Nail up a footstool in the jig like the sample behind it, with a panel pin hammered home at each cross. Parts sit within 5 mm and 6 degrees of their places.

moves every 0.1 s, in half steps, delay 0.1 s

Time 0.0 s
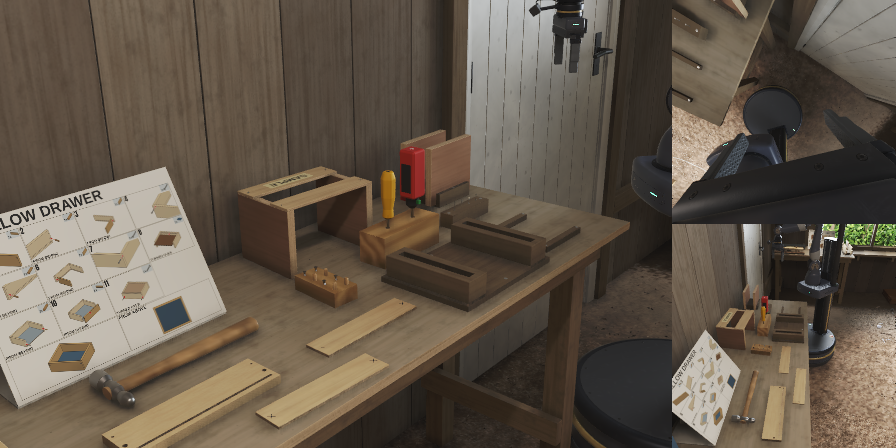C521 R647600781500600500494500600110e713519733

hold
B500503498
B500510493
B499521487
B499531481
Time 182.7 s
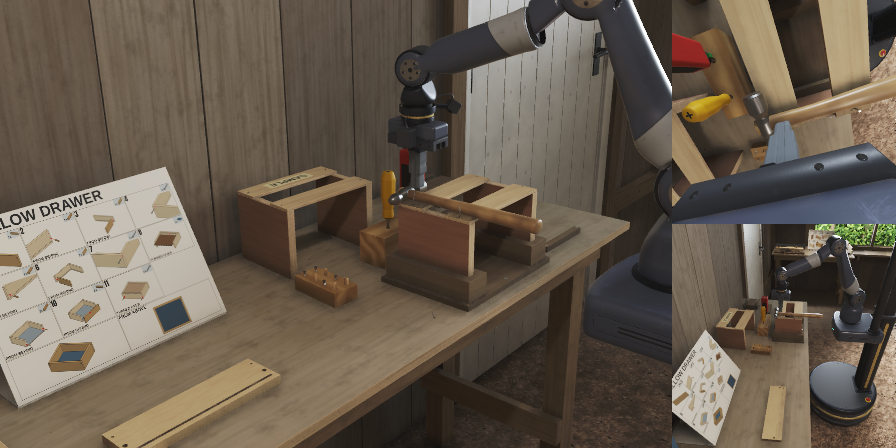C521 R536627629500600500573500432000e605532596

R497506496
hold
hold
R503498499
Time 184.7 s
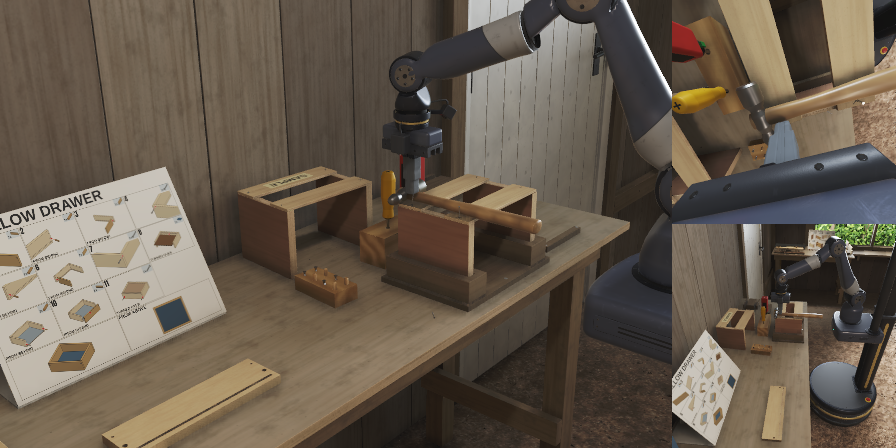C521 R534629627500600500573500432000e603533595

R500504496
hold
hold
hold
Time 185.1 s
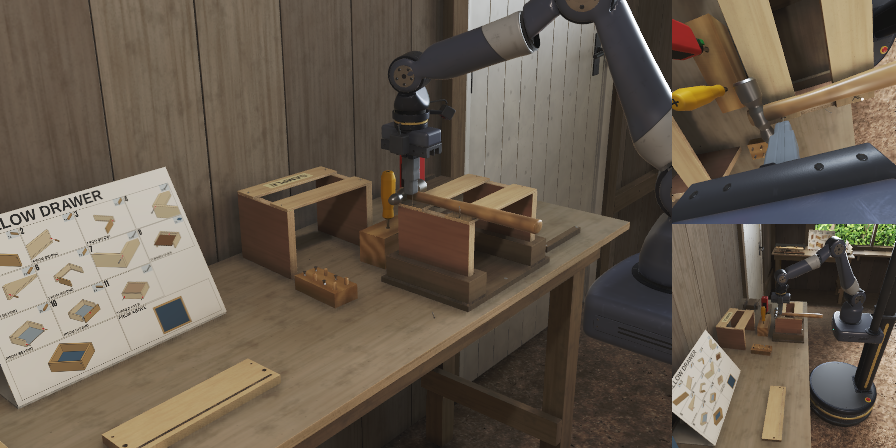C521 R533629626500600500573500432000e603533595

R504506502
R504508502
R504510500
hold
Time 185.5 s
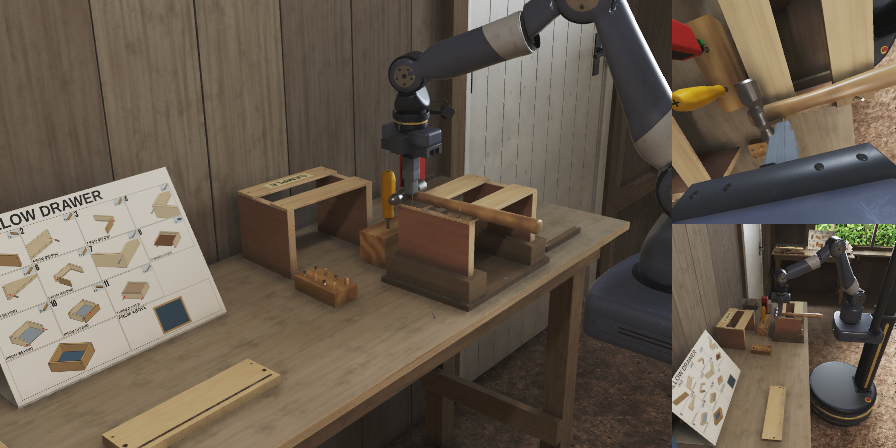C521 R533629626500600500573500432000e603533595

hold
hold
R502514501
R502516501
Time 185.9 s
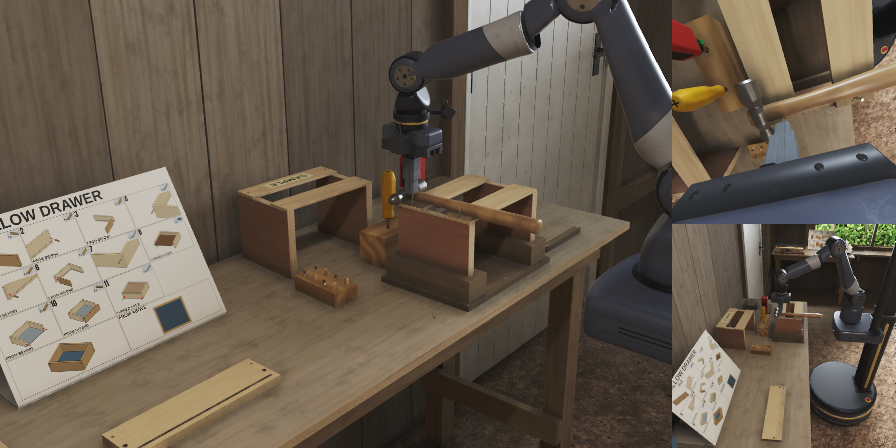C521 R533629626500600500573500432000e603533595

hold
R504516500
hold
hold
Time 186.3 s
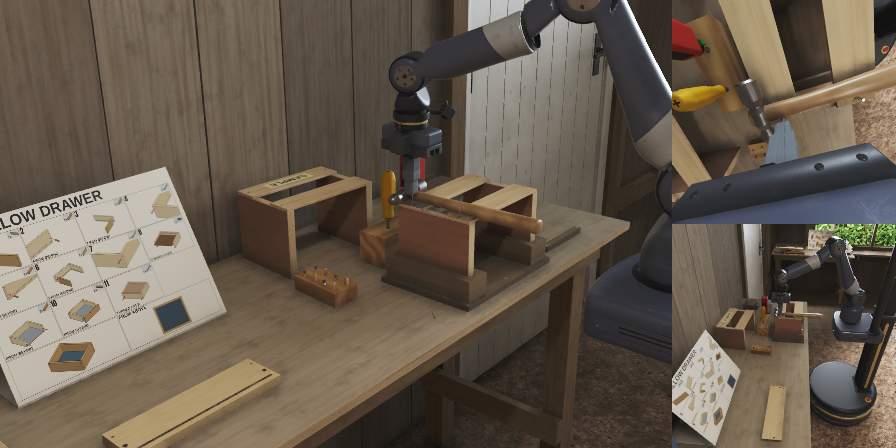C521 R533629626499600501573501432000e603533595

R505550498
R506578496
R496500503499500502510
R499502502500500500505
